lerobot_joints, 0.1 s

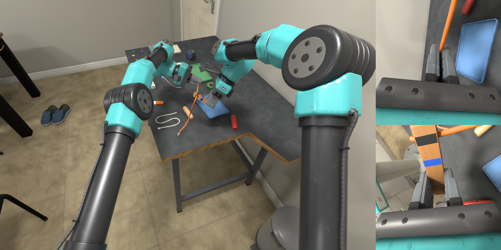R joints -13 46 79 14 65 108, 661 -73 977, -20 50 -84, 95 -10 -29, 21. L joints -8 73 29 50 86 5, 805 -24 971, -17 -92 -35, -16 37 -91, 3. Camera 49 2 1500, 67 2 -74, 3 -100 0
{"right_j1.pos": -12.7, "right_j2.pos": 45.8, "right_j3.pos": 79.2, "right_j4.pos": 14.2, "right_j5.pos": 65.1, "right_j6.pos": 107.7, "right_grip.pos": 22, "left_j1.pos": -7.8, "left_j2.pos": 73.1, "left_j3.pos": 29.1, "left_j4.pos": 49.9, "left_j5.pos": 86.0, "left_j6.pos": 4.8, "left_grip.pos": 3}

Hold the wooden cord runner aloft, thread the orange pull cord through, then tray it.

{"right_j1.pos": -12.0, "right_j2.pos": 47.4, "right_j3.pos": 74.6, "right_j4.pos": 10.6, "right_j5.pos": 72.3, "right_j6.pos": 101.4, "right_grip.pos": 1, "left_j1.pos": -8.1, "left_j2.pos": 74.5, "left_j3.pos": 24.0, "left_j4.pos": 46.9, "left_j5.pos": 79.1, "left_j6.pos": 9.0, "left_grip.pos": 1}
